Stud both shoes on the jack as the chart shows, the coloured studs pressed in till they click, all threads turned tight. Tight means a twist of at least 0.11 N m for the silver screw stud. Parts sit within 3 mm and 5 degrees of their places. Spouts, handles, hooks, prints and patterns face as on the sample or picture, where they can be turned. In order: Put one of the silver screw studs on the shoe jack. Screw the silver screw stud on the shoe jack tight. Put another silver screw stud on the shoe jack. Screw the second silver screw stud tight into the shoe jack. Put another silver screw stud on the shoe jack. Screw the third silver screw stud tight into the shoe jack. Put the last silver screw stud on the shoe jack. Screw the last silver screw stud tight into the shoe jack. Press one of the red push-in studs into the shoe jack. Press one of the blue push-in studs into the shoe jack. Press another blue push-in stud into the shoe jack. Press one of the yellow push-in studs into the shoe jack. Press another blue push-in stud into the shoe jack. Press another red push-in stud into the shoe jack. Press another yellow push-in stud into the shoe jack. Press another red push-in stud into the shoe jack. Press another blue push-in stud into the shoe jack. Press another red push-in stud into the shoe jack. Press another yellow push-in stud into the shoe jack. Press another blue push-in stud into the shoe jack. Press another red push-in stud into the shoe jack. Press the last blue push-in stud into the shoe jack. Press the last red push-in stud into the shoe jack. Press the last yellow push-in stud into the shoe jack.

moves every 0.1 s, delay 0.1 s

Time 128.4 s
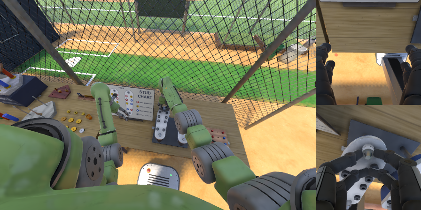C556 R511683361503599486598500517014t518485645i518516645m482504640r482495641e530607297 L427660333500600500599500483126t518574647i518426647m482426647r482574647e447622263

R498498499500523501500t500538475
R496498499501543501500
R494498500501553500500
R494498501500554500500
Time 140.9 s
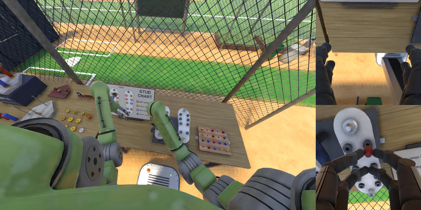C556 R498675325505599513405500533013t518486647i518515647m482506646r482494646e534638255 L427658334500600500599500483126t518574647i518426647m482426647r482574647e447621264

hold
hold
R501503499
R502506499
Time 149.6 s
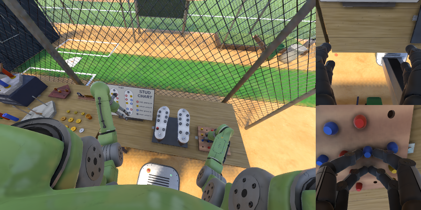C556 R603720313504599513405500533014t518484646i518514646m482505647r482492647e556645243 L427659334500600500599500483126t518574647i518426647m482426647r482574647e447622264

Rm500493497
hold
Rt500504499
R500498499
R500491499
R499481499
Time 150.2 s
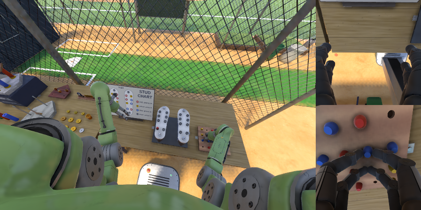C556 R603719312504599513406500533013t518485646i518514646m482505647r482492646e556645242 L427659334500600500599500483126t518574647i518426647m482426647r482574647e447622264

R497468500
R493459500
R485453501
R476451502
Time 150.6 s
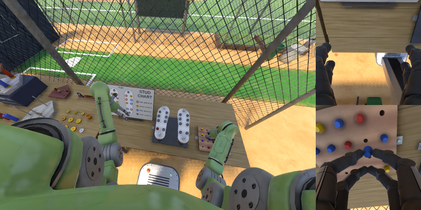C556 R601706313505599513406500533013t518485647i518514646m482505647r482492646e554645241 L427659334500600500599500483126t518574647i518426647m482426647r482574647e447622264

R469452503
R464455504
R461458504
R458461505
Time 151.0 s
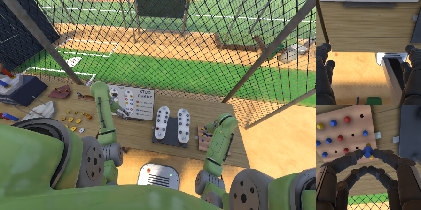C556 R585684314505599513406500533013t518485647i518514646m482505647r482492646e551642238 L427659334500600500599500483126t518574647i518426647m482426647r482574647e447622264

R455466505
R451471505
R447478506
R445485506
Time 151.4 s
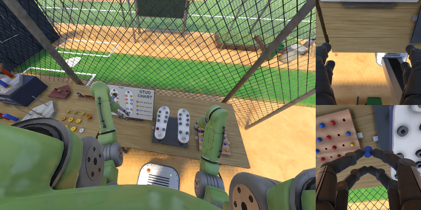C556 R568672317505599513406500533013t518485647i518514646m482505647r482492646e550640238 L427659334500600500599500483126t518574647i518426647m482426647r482574647e447622264

R444491506
R443495506
R443498506
R443500506
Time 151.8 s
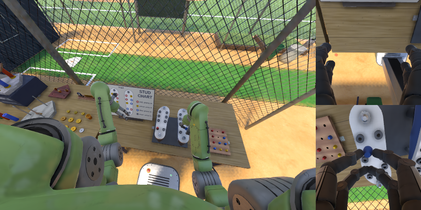C556 R541669320505599513406501533013t518485647i518514646m482505647r482492646e547638242 L427659334500600500599500483126t518574647i518426647m482426647r482574647e447622264

R443500506
R444501506
R448505505
R455510504
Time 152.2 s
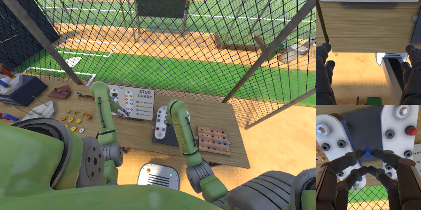C556 R518670323505599513406501533013t518485647i518514646m482505647r482492646e542638249 L427659334500600500599500483126t518574647i518426647m482426647r482574647e447622264

R471516502
R487519501
R497513499
hold
